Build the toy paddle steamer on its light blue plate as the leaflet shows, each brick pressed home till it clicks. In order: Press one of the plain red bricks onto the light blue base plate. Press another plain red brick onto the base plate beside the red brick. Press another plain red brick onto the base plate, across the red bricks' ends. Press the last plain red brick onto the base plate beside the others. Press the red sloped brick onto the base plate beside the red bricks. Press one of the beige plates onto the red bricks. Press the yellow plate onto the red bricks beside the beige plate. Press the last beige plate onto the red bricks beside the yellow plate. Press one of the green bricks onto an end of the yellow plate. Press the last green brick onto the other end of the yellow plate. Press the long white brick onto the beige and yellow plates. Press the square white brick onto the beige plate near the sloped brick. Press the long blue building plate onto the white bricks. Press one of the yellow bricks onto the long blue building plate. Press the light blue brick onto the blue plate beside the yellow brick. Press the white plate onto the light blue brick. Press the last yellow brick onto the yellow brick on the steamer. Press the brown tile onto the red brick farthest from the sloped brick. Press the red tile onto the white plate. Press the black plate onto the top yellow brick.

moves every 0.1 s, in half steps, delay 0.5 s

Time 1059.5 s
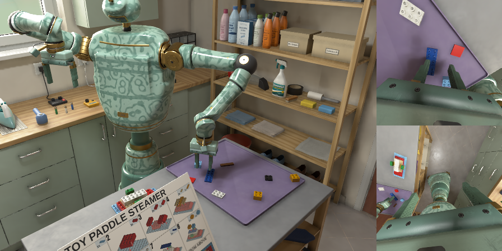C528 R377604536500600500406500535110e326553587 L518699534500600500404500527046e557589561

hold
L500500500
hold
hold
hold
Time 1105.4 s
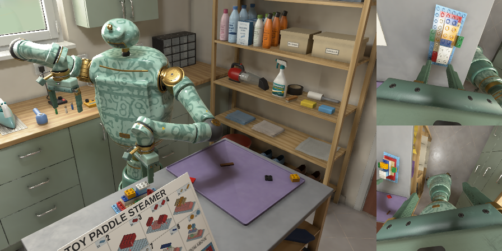C528 R377630536500600500406500535110e322580583 L460686496500600499443500582038e523649528

L622510525502510500500
L620508523500510500500
Re500500500 L614508523500512498500e545312552
L608506519498512498500e514320540
L616504519498510500500e500362544
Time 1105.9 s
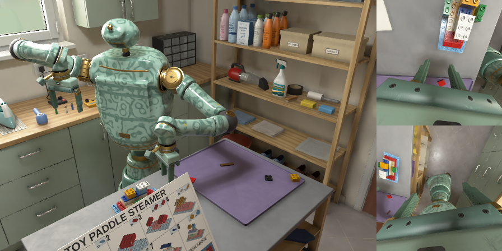C528 R377630536500600500406500535110e322581583 L485688500499600499450500587046e545642545

L624508523498510500500e498408546
L626510525500512500500
L626510525500512500500
L624510525500512500500
L624510525500512498500
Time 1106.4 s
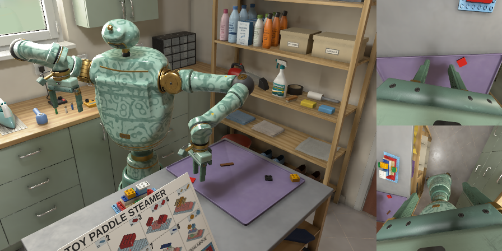C528 R377630536500600500406500535110e322580583 L514690506500600500460500591046e555603559

L626510527500514498500
L626510527500514498500
L624508525500514498500
L624510525500512498500
L624510525500512498500
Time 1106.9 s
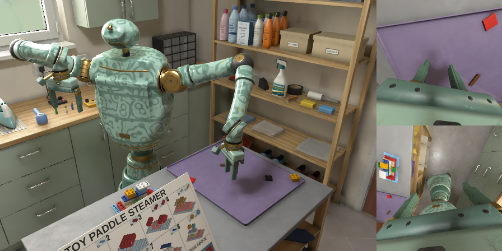C528 R377630536500600500406500535110e322580583 L547693512499600500469500595046e555593569

L624510525500512498500
L622510523500512498500
L614512523500512498500
L596516519500510498500
L570522513500508498500
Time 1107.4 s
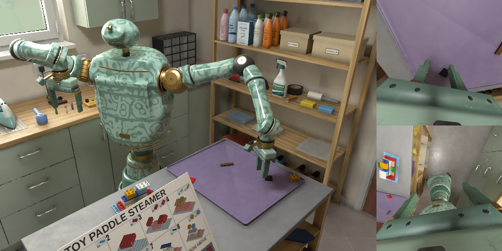C528 R377630536500600500406500535110e322580583 L577695518499600500478500598046e557597572

L538522504500506498500
L514518500
L502512500
L500506500
L498504500
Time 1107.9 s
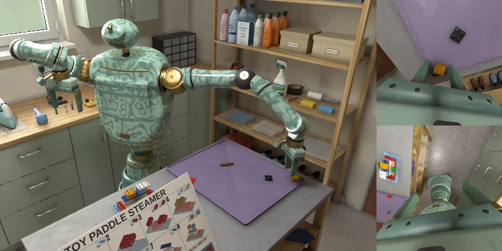C528 R377630536500600500406500535110e322580583 L609699525499600500488500599046e558615565

hold
hold
hold
L504508508
L506516512
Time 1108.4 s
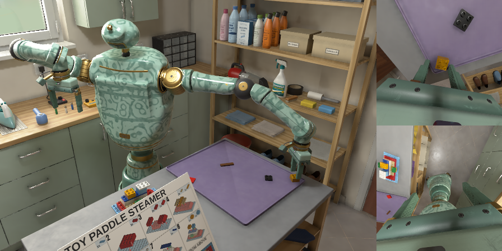C528 R377630536500600500406500535110e322580583 L612702525500600500490500600046e558619562

L504522508
L502522502
L502516500
L502508498500502500500
hold
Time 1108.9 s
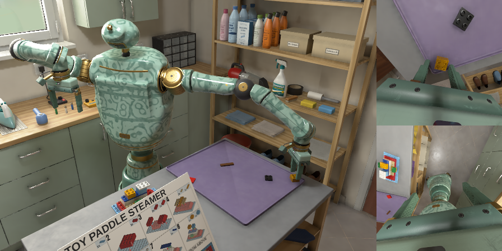C528 R377630536500600500406500535110e322580583 L613704526500600501490499600046e558619562

hold
L500500504
hold
hold
hold
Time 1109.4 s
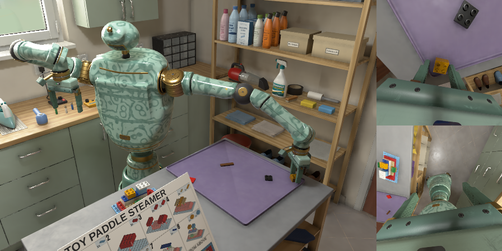C528 R377630536500600500406500535110e322581583 L613708526500600500491500600046e557624562

hold
L500500502
L500502502
hold
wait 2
L498500504
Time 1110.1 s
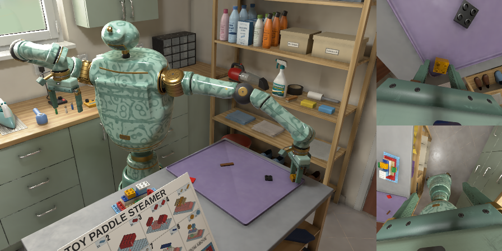C528 R377630536500600500406500535110e322581583 L613708527500600500491500600046e557624562

L498500506500500500487
hold
L500498502
hold
L500498502500500500488
hold
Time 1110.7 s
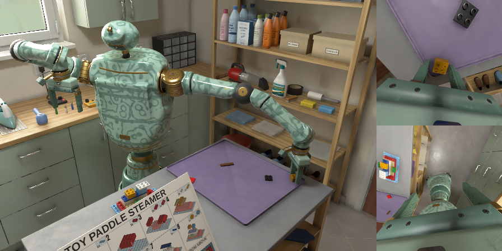C528 R377630536500600500406500535110e322581583 L613709527500600500491500600046e557624562

hold
L500496500
L500492500
L500476498
L494460496500498500500
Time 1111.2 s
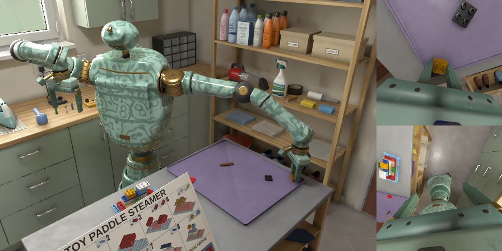C528 R377630536500600500406500535110e322581583 L613709528500600501491499600031e558624563

L464448492500494502500
L430446485500492502500
L400456477500492500500
L382474471500492502500
L374486469500490502500
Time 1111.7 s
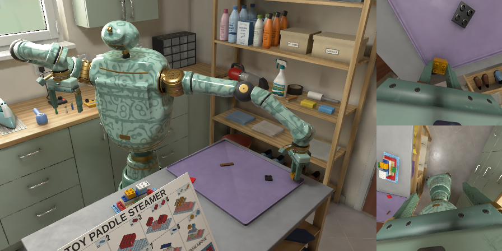C528 R377630536500600500406500535110e322581583 L613705527500600500491500600031e558623564

R500500500 L370488469500488504500
L370488471500488504500
L368486473502488504500
L370488473502488502500
L370488471502488502500
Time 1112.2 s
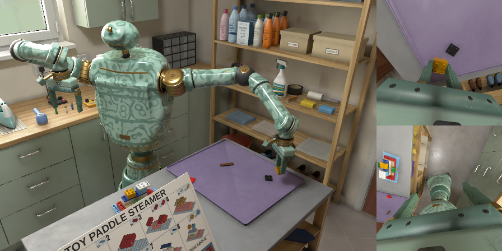C528 R377630536500600500406500535110e322581583 L588694520501600500483500599031e561608579

L370488469500490504500
L372488471500490504500e498524462
L372488471502488502500
L370486471502488502500
L372486471502490502500
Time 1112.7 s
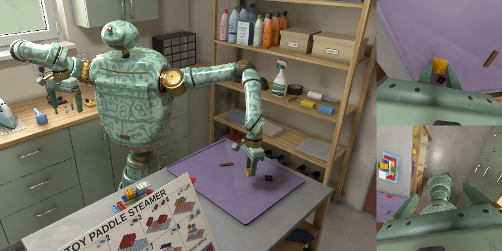C528 R377630536500600500406500535110e322581583 L554691513501600500473501596031e559603577

L372486471500490502500
L372486471500488500500
L374486471500488500500
L372488471500488500500
L372488469500490500500e427570407
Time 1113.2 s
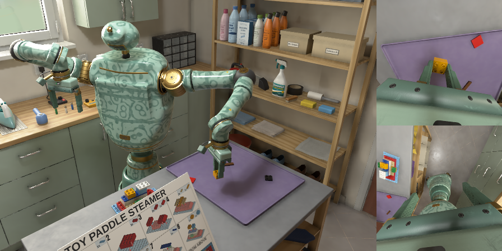C528 R377630536500600500406500535110e322581583 L525688506500600500464500593031e558609567

L372492471500490500500
L372494471500488500500
L374498471500488500500
L374498471500490500500
L380500473498490500500
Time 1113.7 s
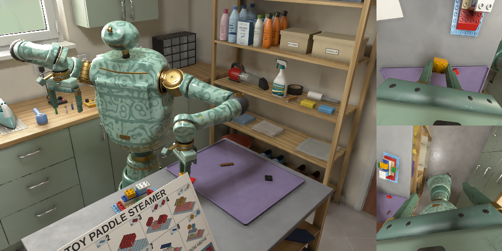C528 R377630536500600500406500535110e322581583 L492684498500600500455500589031e549630546

L390504475498490500500
L422516483
L454526490500496502500
L482524496
hold
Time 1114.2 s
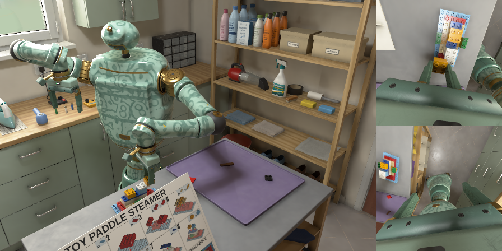C528 R377630536500600500406500535110e322581583 L458684490501600501447500585031e524640524

L502504502
L502502502
hold
hold
hold
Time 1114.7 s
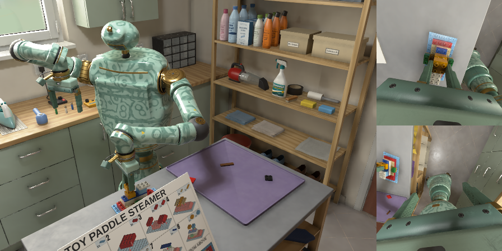C528 R377630536500600500406500535110e322581583 L443688486500600500443500582031e507643517

hold
L502496500
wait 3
L498502502498498500500
L496504504
hold
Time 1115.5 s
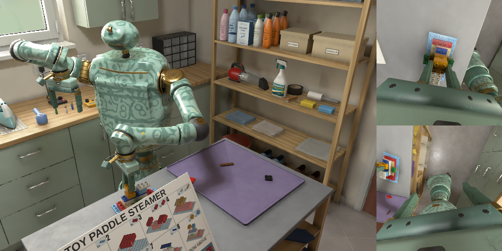C528 R377630536500600500406500535110e322581583 L444688486500600500443500582031e507643517

hold
L500500500
hold
hold
hold
hold
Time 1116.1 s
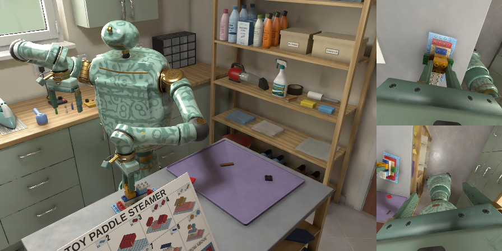C528 R377630536500600500406500535110e322581583 L443689486500600499442500582031e507643517

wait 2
L502502502
L502506502500502500500
L500508500
L500506500
L500506500
L500508502
L500510502
L500514502
L500518502
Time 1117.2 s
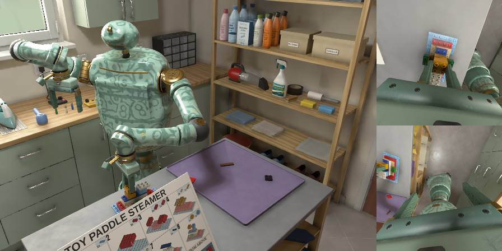C528 R377630536500600500406500535110e322581583 L443690486500600500443500582031e507644517

L500518502
L500516502
hold
hold
L502508502
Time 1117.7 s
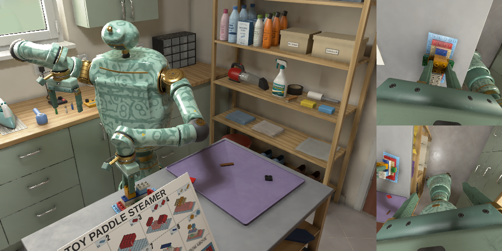C528 R377630537500600500406500535110e322581583 L443691486500600499443501582031e507645518

L502500502502500500510
hold
hold
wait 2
L500498500
hold
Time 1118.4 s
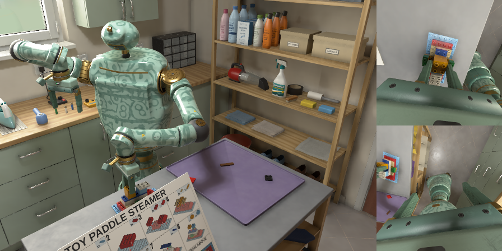C528 R377630536500600500406500535110e322581583 L443692486500600499443501582041e507645518

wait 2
L502474502e500492496
L510452506500504500500
L544454522500522500500
L582470539500542500537
L609488551500554500500
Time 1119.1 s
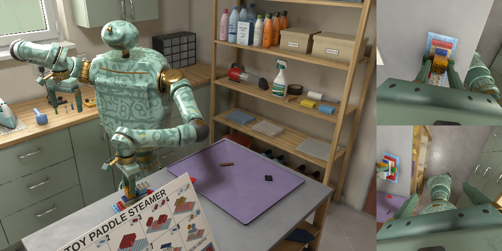C528 R377630536500600500406500535110e322581583 L443691486500600500443500582041e507645517

L619498557500560500500
L619504559500558500500
L621508559502558500500
L619518557502560500500
L615528555500564500500
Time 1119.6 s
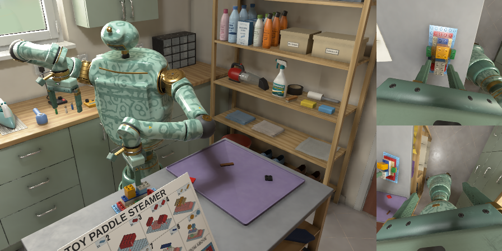C528 R377630536500600500406500535110e322581583 L452683490500600499456501590051e516641520

L609532561500570498500
L603530567500574498500
L599526573500568498500
L599522579498558500500
L597520587500550500500e507396596
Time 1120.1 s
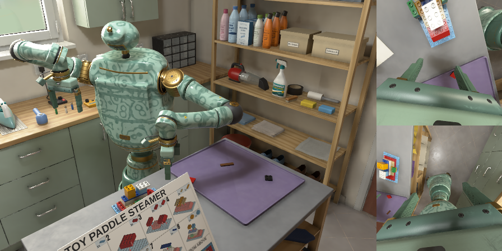C528 R377630536500600500406500535110e322581583 L485685506499600499513501599078e549631546

L595516589500548500500e499420596
L595516591500552500500e493434594
L595516589500554498500e487446588
L591516589500554498500e485460580
L585518585500550498500e485470572
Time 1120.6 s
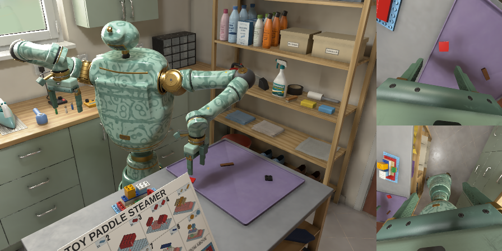C528 R377630536500600500406500535110e322581583 L509692523500600500563500578078e557605566

L565522565502542500500e493488548
L542524542502532500500
L522522520502518498500
L508514506500506498500
L500508502
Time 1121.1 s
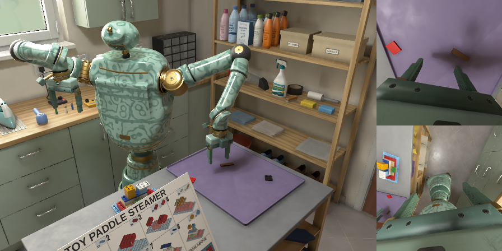C528 R377630536500600500406500535110e322581583 L536697549500600499593500537078e554587594

L500504500
L500502500
hold
hold
L498512498
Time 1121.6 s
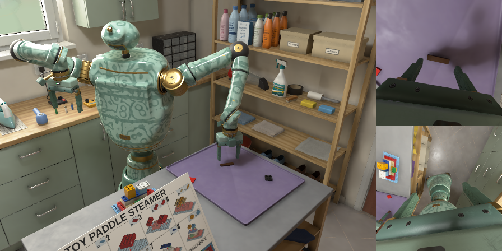C528 R377630536500600500406500535110e322581583 L543702556500600500598500519078e555588596

L496526496
L496534496
L498532498
L500520500
L500508500
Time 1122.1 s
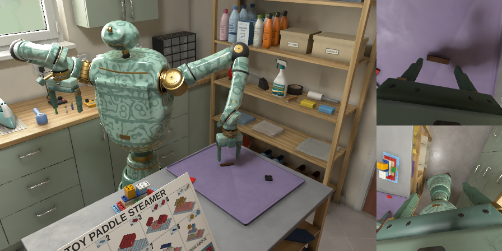C528 R377630536500600500406500535110e322581583 L543702556500600500598500519078e555589596

L500502500
hold
hold
hold
hold
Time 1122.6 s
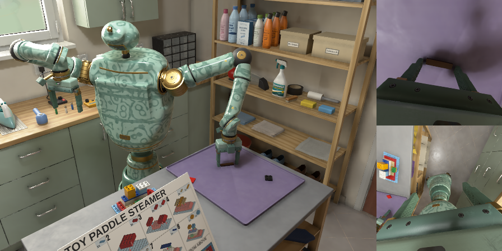C528 R377630536500600500406500535110e322581583 L543710555500600500598500519078e557594591

hold
L500498502500500500487
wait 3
L500498500500500500488
hold
hold
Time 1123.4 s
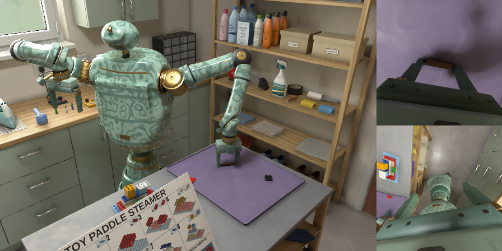C528 R377630536500600500406500535110e322581583 L543710555500600500598500519074e557594591

hold
L500494500
L500476500e494486516
L494456498500502500500e488472522
L472446474500510500500e488474506
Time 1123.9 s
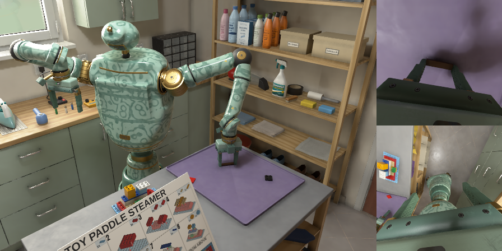C528 R377630536500600500406500535110e322581583 L543710555500600500598500519063e557594591

L443448449500518500500e496488480
L421460427502524502500e505512452
L409474415500528502500e513534428
L405484411500530502500e515554414
L401484411500530500500e511568406
L403484413500526500500e507580410
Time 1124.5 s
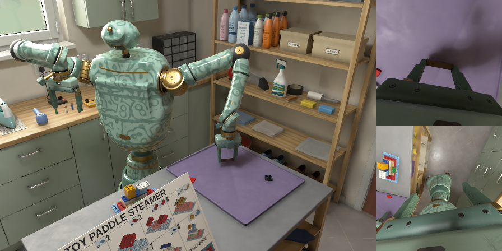C528 R377630537500600500406500535110e322581583 L541702554500600499599500516063e556590594

L403482413498522502500
L403478415498524502500
L401474417500528500500
L401466423500536500500
L399458429500542500500
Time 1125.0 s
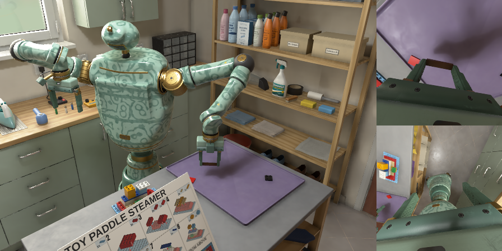C528 R377630536500600500406500535110e322581583 L518695532500600501600500491063e558599575

L397462439498540500500
L389470443498536500500
L383482445498532500500
L381492443498532500500
L383498443498532500500
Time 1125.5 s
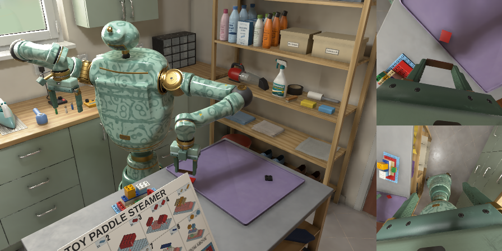C528 R377630536500600500406500535110e322581583 L493689510500600501594500466063e552627550

L385500445498530500500
L385500447498528500500
L391504449498526500500
L412514457498524502500
L440528471498518502500
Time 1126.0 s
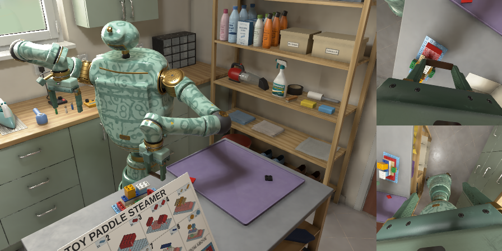C528 R377630536500600500406500535110e322581583 L464683494500600501579500438063e526643526

L472542486496510500500
L496552498
L506558502
L508558502500500502500
L506554504
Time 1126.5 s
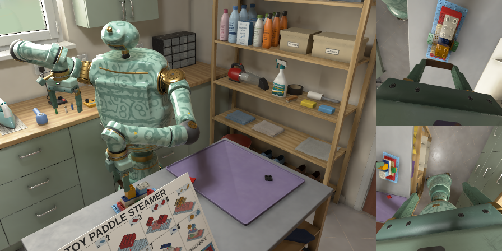C528 R377630536500600500406500535110e322581583 L436683480500600501561501421063e496646515

L506546504
L504528502
L502512502
L500504502
hold
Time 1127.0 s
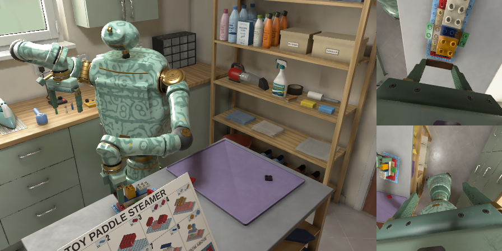C528 R377630536500600500406500535110e322581583 L433698479500600500557500418063e491656519

hold
hold
L504502502
L508504502498498498500
hold
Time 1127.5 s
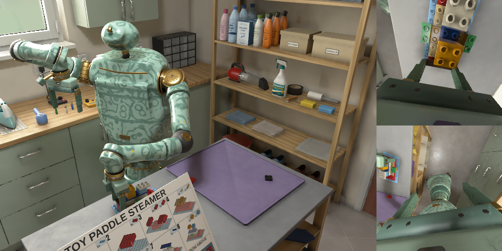C528 R377630536500600500406500535110e322581583 L433703479500600500557500418063e492659520

hold
hold
hold
hold
hold
hold
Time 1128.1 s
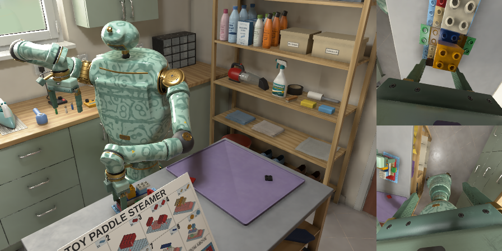C528 R377630536500600500406500535110e322581583 L434704480500600499558499419063e492659520

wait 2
L500502502498500502500
L500506502498502504500
L502508500
L502510500
L500514500
L500518502
L500520502
L502522502
hold
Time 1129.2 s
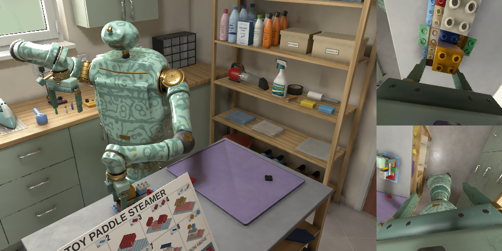C528 R377630536500600500406500535110e322581583 L434705480499600498557499418063e493660521

hold
hold
L502510502
L502502502502500500510
L502500502502500500506
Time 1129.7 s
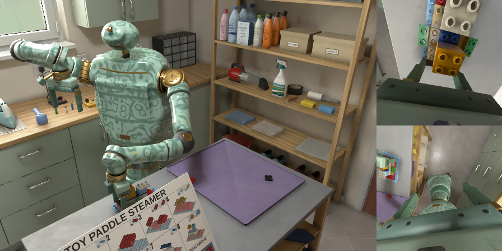C528 R377630537500600500406500535110e322581583 L434706479499600498557499418063e493660521

L500500502500500500500
hold
hold
L500498500
hold
hold
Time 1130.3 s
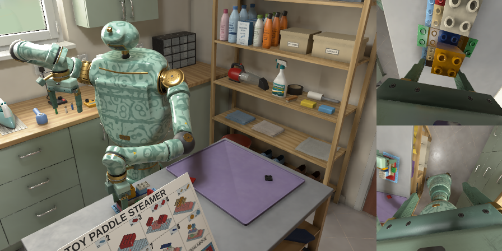C528 R377630536500600500406500535110e322581583 L434706479499600499557500418069e493660521

hold
L500474500
L500444500
L500410500
L508394506500498500500
L540410528500490500500
L575446553502482498469
